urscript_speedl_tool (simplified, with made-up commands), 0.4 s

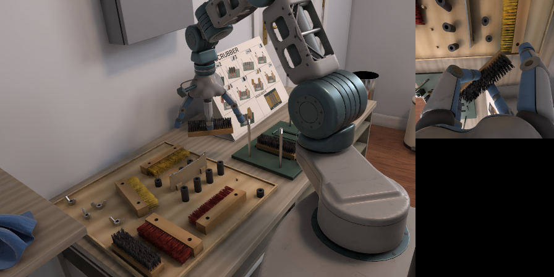R -32 452 951, 0 100 6, -3 -6 100, 26, tips 0 -24 156, 98 0 155, 0 21 157, -97 0 156. Base. Camera 584, -4 47 88, 100 8 0

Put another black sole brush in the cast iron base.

speedl(in_tool([-0.221, 0.069, -0.016, -0.02, -0.06, 0.63]), a=5)
rq_move(237)
set_thumb([0.000, 0.000, 0.000])
set_index([-0.004, 0.000, 0.001])
set_middle([0.000, 0.000, 0.000])
set_ring([0.000, 0.000, 0.000])
set_base([0.000, 0.000, 0.000])
